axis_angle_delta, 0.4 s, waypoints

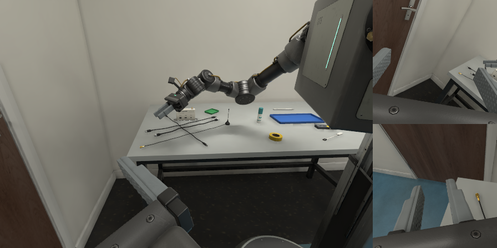R 625 -64 974, 52 73 -45, 78 -62 -9, 30. L 413 483 1109, 86 -50 -7, -48 -85 19, 110. Camera 282 544 1232, 31 -86 -40, -94 -34 -1

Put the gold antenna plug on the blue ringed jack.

right position: 8.8 0.0 -12.1; rotation: -0.96 0.25 -0.08 11.5; gripper: 3.0
left position: 0.0 0.0 0.0
